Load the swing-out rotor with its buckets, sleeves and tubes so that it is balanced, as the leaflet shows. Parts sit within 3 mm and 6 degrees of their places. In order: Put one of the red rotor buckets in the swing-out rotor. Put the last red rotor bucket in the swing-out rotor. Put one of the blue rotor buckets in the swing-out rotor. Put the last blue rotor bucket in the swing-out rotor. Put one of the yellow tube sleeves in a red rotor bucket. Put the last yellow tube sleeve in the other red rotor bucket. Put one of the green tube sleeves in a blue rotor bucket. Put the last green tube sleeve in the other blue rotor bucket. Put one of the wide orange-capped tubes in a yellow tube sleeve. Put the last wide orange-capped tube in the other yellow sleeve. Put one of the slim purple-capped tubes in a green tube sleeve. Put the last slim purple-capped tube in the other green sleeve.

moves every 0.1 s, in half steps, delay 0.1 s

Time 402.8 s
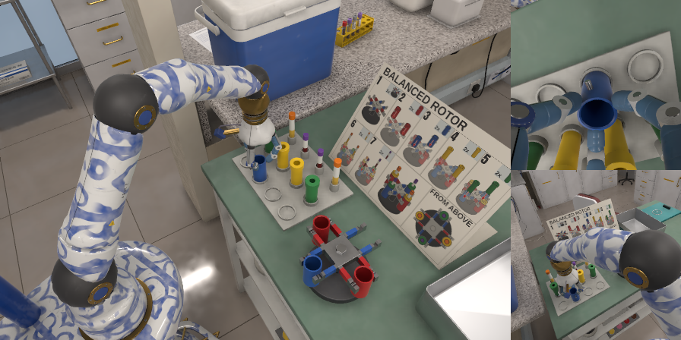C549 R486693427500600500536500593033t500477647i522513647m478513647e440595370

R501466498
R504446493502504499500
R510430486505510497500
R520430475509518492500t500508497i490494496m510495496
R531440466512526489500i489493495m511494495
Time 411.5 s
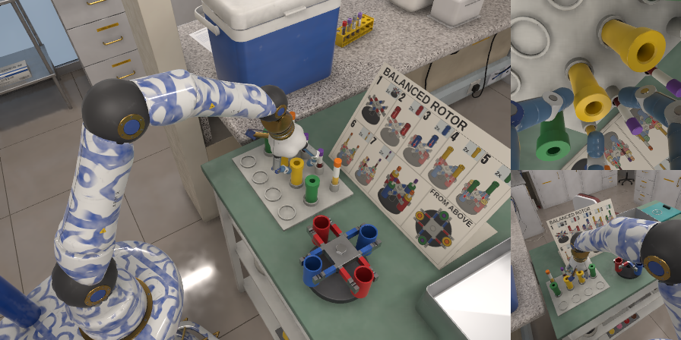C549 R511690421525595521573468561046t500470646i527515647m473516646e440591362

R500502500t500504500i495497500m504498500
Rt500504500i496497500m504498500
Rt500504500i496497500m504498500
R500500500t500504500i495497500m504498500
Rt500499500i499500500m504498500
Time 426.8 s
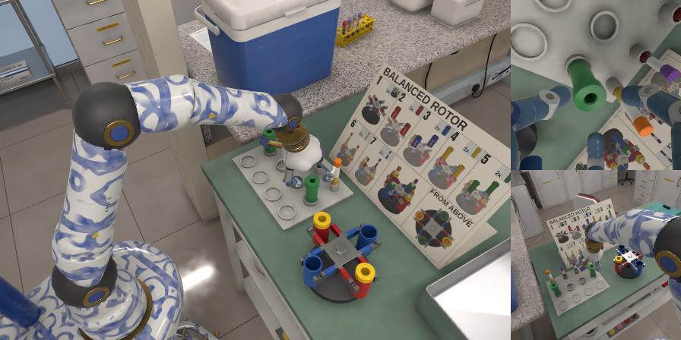C549 R519684405527595518580468551055t500465647i531517646m470517646e438589357

R500502500t500503500i498499500m502499500
R501516498t500505500i496498500m504498500
R502530499t500505500
R502532499t500505500i496498500m504498500
R500526500t500505500i496498500m504498500
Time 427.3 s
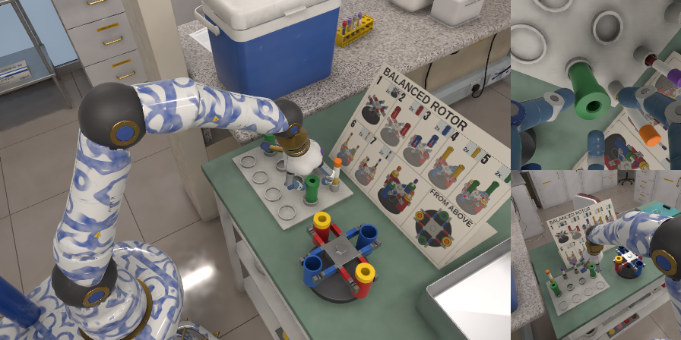C549 R519689405527595518580468551045t500470647i527515646m473515646e440590358

R498514499t500505500i496498500m504498500
Rt500505500i496498500m504498500
Rt500505500i496498500m504498500
Rt500505500i496498500m504498500
Rt500502499i498499499m502499499
Rt500504497i494496497m506496497
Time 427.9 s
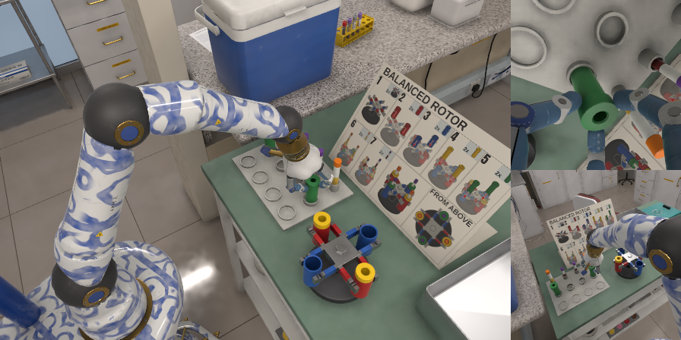C549 R519691405527595518580467551035t500477647i523514647m478514647e441590359

Rt500508496i490494495m510494495
Ri489494495m511494495
R500498500i490494496
R500484500m510495496
R500468500
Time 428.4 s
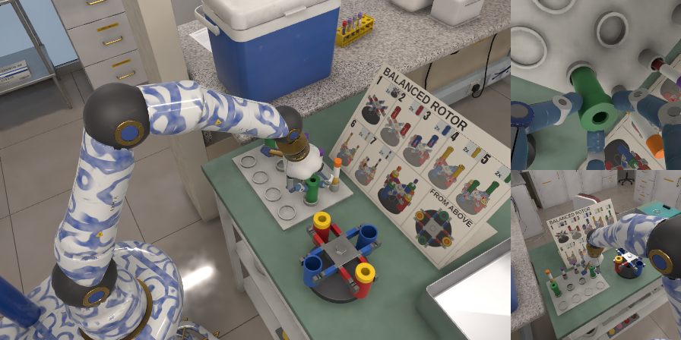C549 R519691405527595518580468551033t500477646i522513646m479512646e441590359

R501450498
R501434496
R498418485500506500500
R498408472499510502500
R496412453499514504500
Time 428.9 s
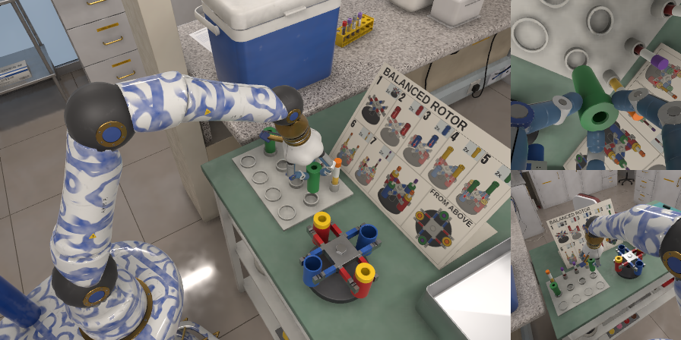C549 R519673403528594517581467549033t500477646i522512646m479512646e434586353

R495424434499518504500
R493442419499520504500
R492458408497522503500
R493476400497524503500
R491488397499524504500
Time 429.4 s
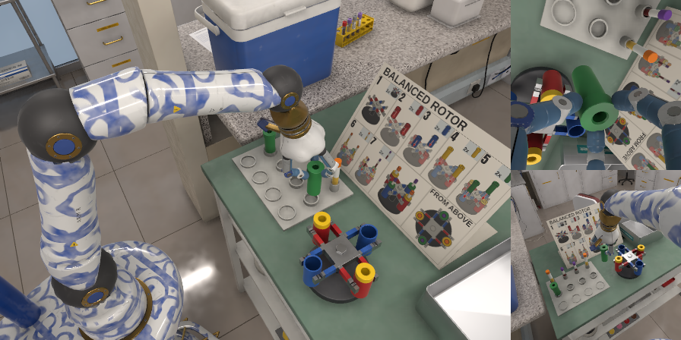C549 R517656382528595511589470534033t500477646i522512646m479512646e424581343

R490494397499524502500
R491498397498522501500
R493502400498518501500
R492506408498516501500
R492512435498512501500
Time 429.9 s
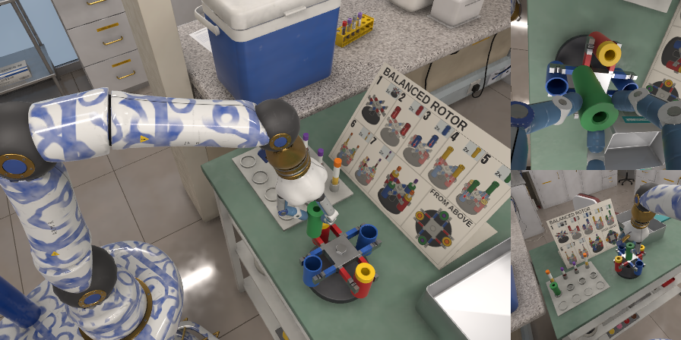C549 R514656354528596505595471515033t500477646i522512646m479512646e417580336

R497516461
R501512484499502502500
hold
hold
R500498500498500499500
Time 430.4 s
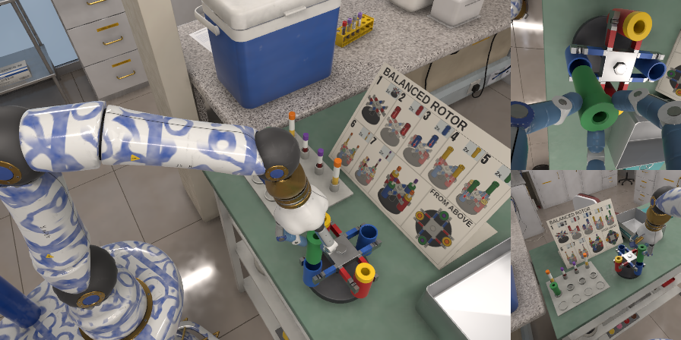C549 R513659346527596504595472511033t500477646i522512646m479512646e417579335

hold
hold
R496516499501500496500
R494530498502500494500
R496524499
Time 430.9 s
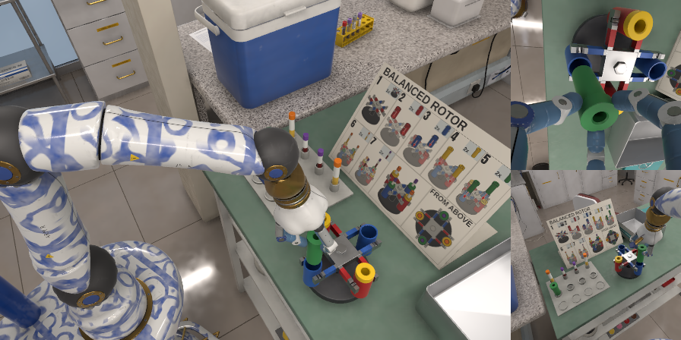C549 R513661346529596504595470511033t500477646i522512646m479512646e416579335

R498516499
R500514500
R500518500i489495496
R500528500
R500538500502500499500
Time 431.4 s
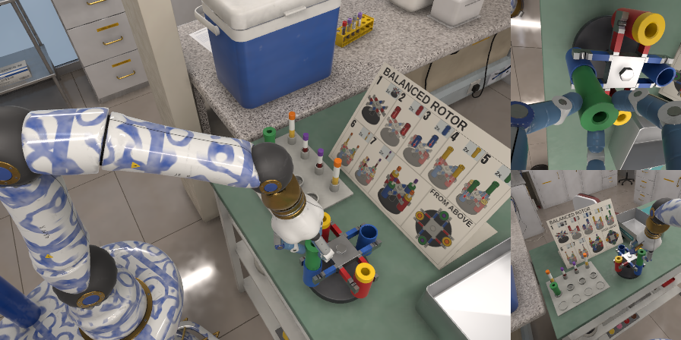C549 R513667346530595504595470511033t500477646i522513646m479512646e418580336

R500542500
R500542500500500500500
R500542500
R500540500
R500528500
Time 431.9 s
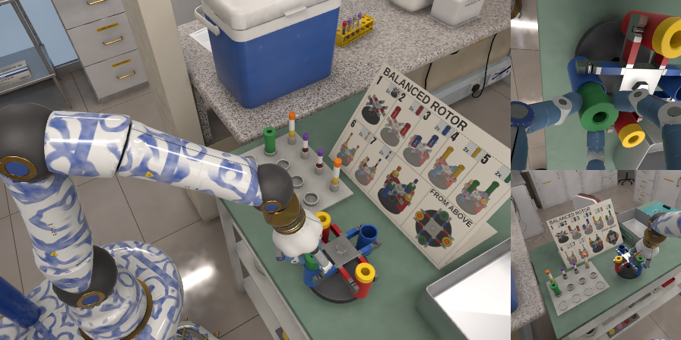C549 R513679346530595504595470511033t500477646i522513646m479512646e423580338

R500514500
hold
Rm511496496
hold
hold
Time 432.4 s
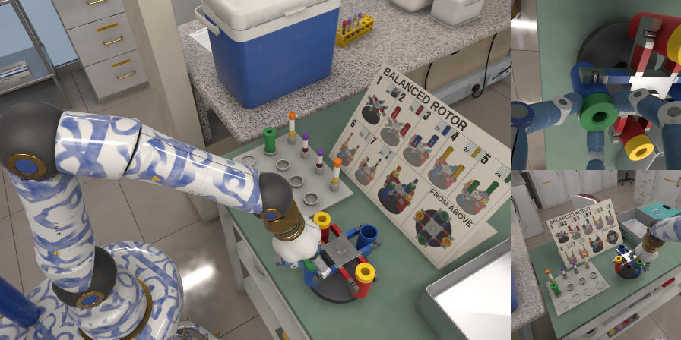C549 R512681346530595504595469511032t500478646i522513646m479512646e423581338

Rt500504499i495497498m505498498
R502498501t500499500i499500500m500499500
R502486501i501501500m499500500
R501472502t500498500i501501500m499501500
R502464515500498500500t500498500i502501500m498501500
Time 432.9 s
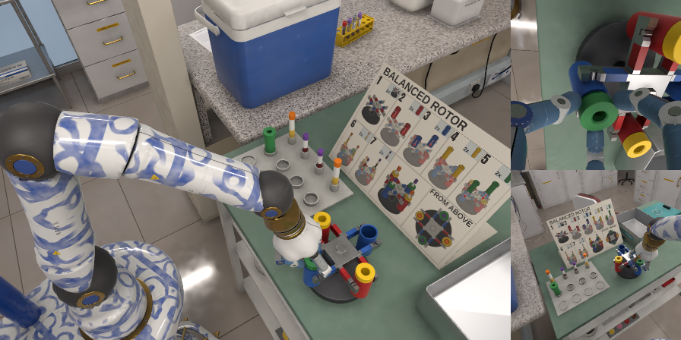C549 R513678346530595504595469511036t500475646i524514646m477513646e422580338

R504464535502494501500t500498500i502501500m498502500
R505476566502490501500t500491500i507504500m493505500
R506488590502486499500t500491500i505503500m494504500
R505498602502480499500i504503500
R502502603502478499500
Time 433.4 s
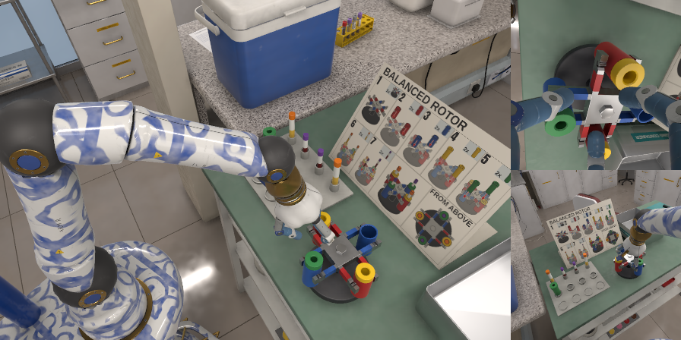C549 R514673365530595509593469521052t500466646i529517646m471517646e423581341

R498506602502478499500
R497508601501476498500i501500500
R492508602501474498500
R488508603502474499500
R484508600502472499500
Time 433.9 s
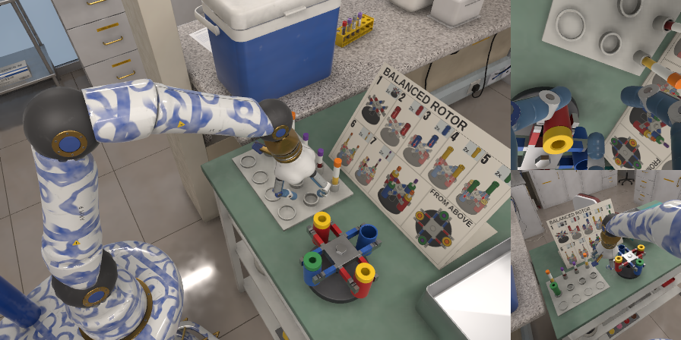C549 R513675394528595516585468542054t500465646i530517646m470517646e429583349

R481508599501472498500
R476508599501474496500
R474508599501474496500
R470508598501474498500
R467508596501476498500
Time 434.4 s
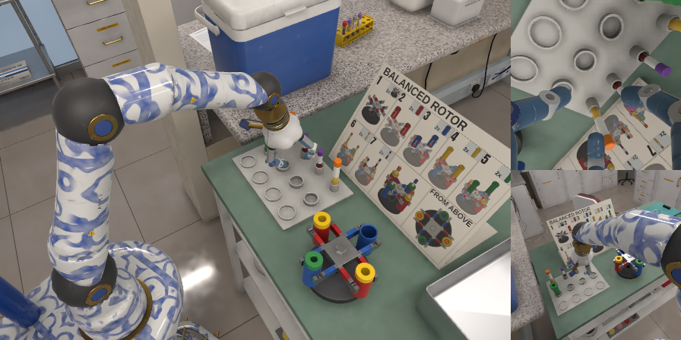C549 R506677422525594522571467562054t500465646i530517646m470517646e433587359

R463508595501478498500
R461510593500480500500
R461514588499482502500
R462518578500484500500
R471522554500490500500
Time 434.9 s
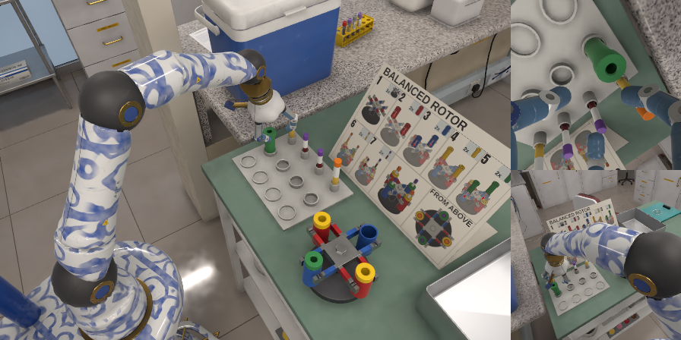C549 R496681447520595525558468575054t500465646i530517646m470517646e436594371

R483522528502494501500
R495514511
hold
R500500500
hold
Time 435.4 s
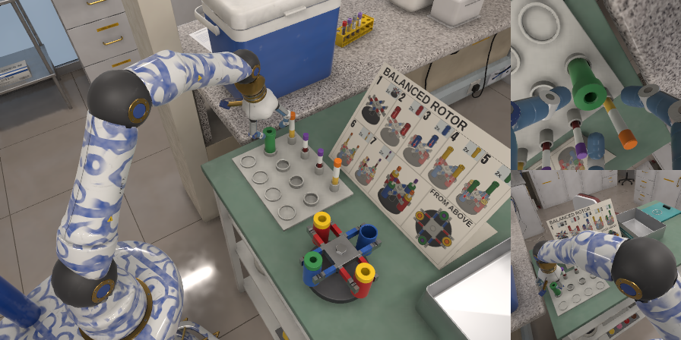C549 R494684451519595526556467576054t500465646i531517646m470517646e436595374

hold
R500514500t500503500i497499500m502499500
R498530501500502500500t500504500i496498500m503498500
R498532501t500504500
R498524499t500504500i496498500m503498500
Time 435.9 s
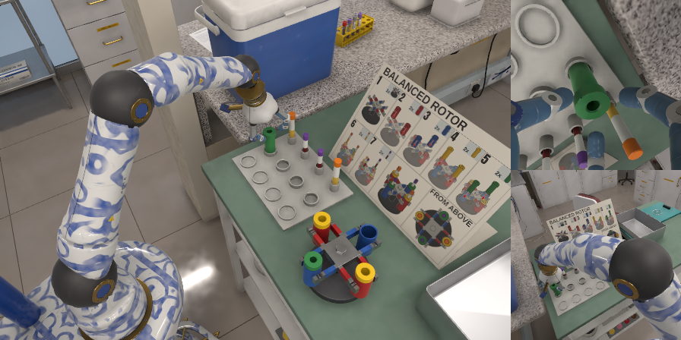C549 R494689451519595526557467575047t500469646i527516646m472516646e437596375

R501514498t500504500i496498500m503498500
Rt500504500m503498500
Rt500504500i497498500m503498500
Rt500504500i497498500m503498500
Rt500504500i497498500m503498500
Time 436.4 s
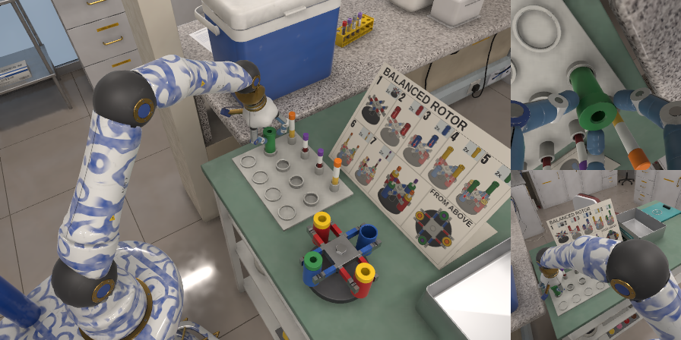C549 R494691451520595526557467575037t500474646i523514646m476514646e437597376

Rt500504500i496498500m503498500
Rt500501500i499499500m500500501
Rt500503499i495497498m504498499
R500496500t500506497i491494496m509495496
R500484500t500509496i489493495m511494495
R501468496
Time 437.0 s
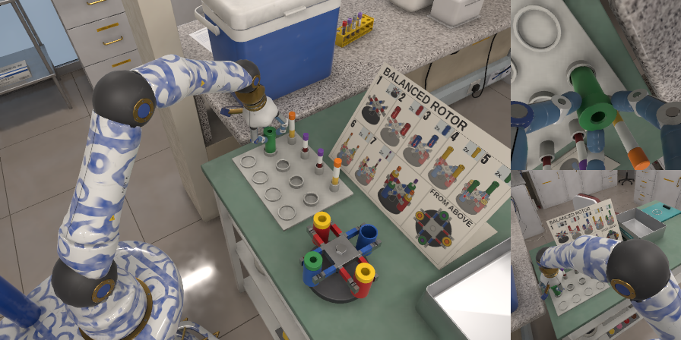C549 R494690451519595526557467575033t500476646i521512646m478512646e437596375

R510456482500502500500t500506498i492495497m508496497
R522452463501506498500t500505499i493497498m506497498
R537454440501512498500t500505498
R547460420501516498500i493497497m505496498
R551466413501520498500
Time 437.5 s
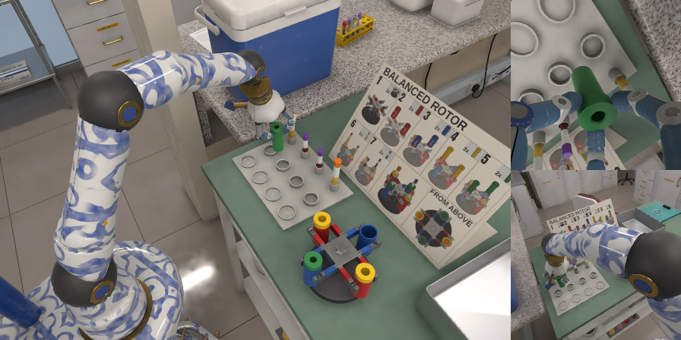C549 R501678438523594525562466570033t500476646i522513646m478513646e435591366

R552468411502522501500
R552470411502522501500
R553472409500524500500
R554472410498524499500
R554472412500524500500
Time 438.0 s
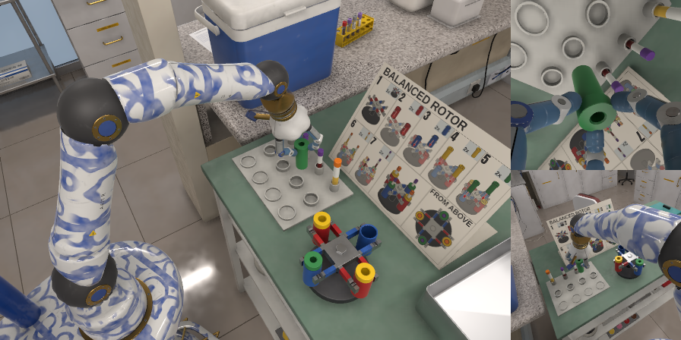C549 R516670413528594521576465555033t500476646i521512646m478512646e434587356

R554472412499526502500
R553472409499526502500
R552474411499524502500i494496498m507497498
R554472412498524501500
R554474412496524505500
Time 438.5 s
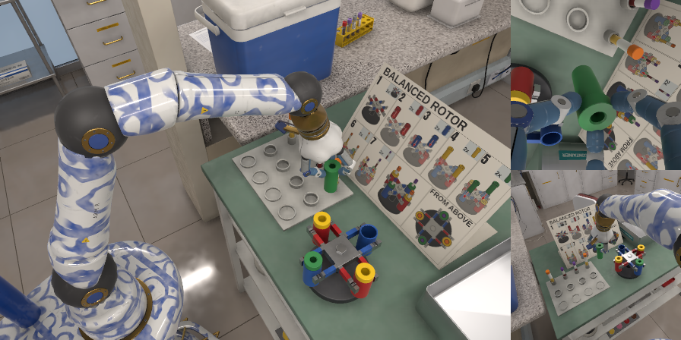C549 R530662388531594514587466535033t500476646i521512646m478512646e436586351

R554476412496522505500
R554480412496518505500
R550482419496516505500
R537496440497512503500
R524506463t500507498i492496497m508495497
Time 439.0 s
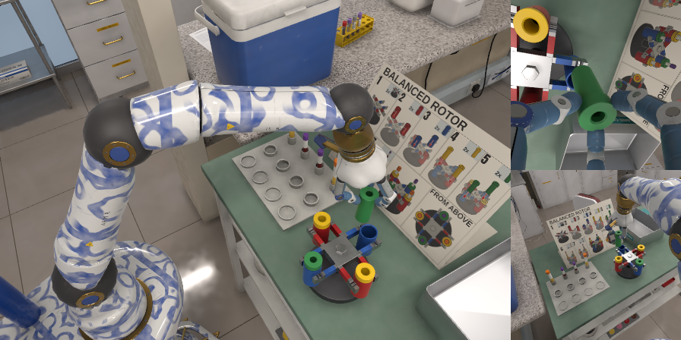C549 R543658366527596507594472521033t500476646i522512646m478512646e446590349

R510506482500502500500t500507497i491495496m509495496
Rt500508497i490495496m509494496
hold
Rt500505499i494497498m505497498
R499502502
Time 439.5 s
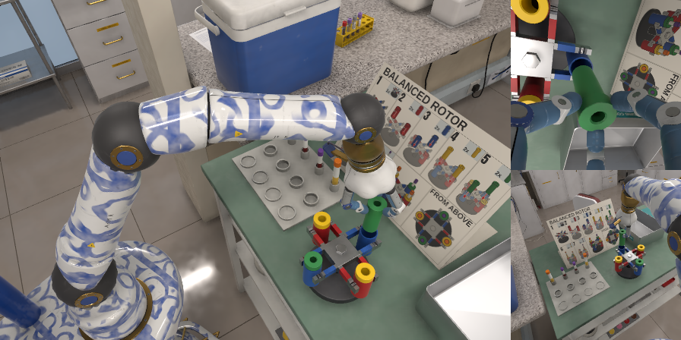C549 R544658363527596506594472520033t500476646i521512646m478512646e447591348

R499512502499500498500t500505498
R499524504497500495500
R499522502
R500516500
R500516500
